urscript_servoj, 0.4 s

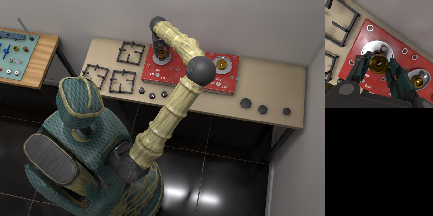R joints 130 9 54 101 -51 -62 26, 664 111 932, 0 -1 -100, 67 -74 0, 48. Torso joints 507. Base. Camera -60 -636 2482, 27 31 -91, 63 -77 -8
servoj([2.2774, 0.1656, 0.9394, 1.7703, -0.8832, -1.0747, 0.4493])
rq_move(146)
set_torso([0.507])
set_base([0.000, 0.000, 0.0000])

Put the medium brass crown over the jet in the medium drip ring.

servoj([2.2750, 0.1553, 0.9404, 1.7685, -0.8809, -1.0666, 0.4550])
rq_move(159)
set_base([0.000, 0.000, -0.0002])
